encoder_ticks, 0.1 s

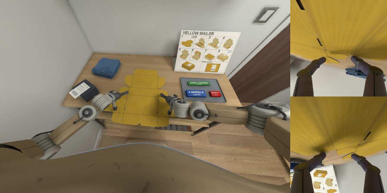R joints 51 28 -98 99 3 -66 20, 469 -125 25, 73 9 -68, 11 96 25, 67, tips 0 -42 146, 0 42 147. L joints 7 26 -36 104 4 -53 -37, 470 214 24, 73 -11 -68, -8 97 -24, 66, tips 0 41 146, 0 -42 147. Torso joints 545. Base. Head 5 57. Camera 86 6 601, 54 5 -84, 8 -100 0
2633,2361,930,3169,2077,1302,2272,67,0,-42,146,0,42,147,2128,2344,1637,3230,2093,1447,1628,66,0,41,146,0,-42,147,545,0,0,2048,2103,2701

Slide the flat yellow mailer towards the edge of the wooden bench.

2633,2368,905,3195,2102,1291,2270,71,0,-46,146,0,42,147,2092,2348,1640,3262,2127,1440,1610,71,0,46,146,0,-42,147,544,0,0,2048,2103,2700
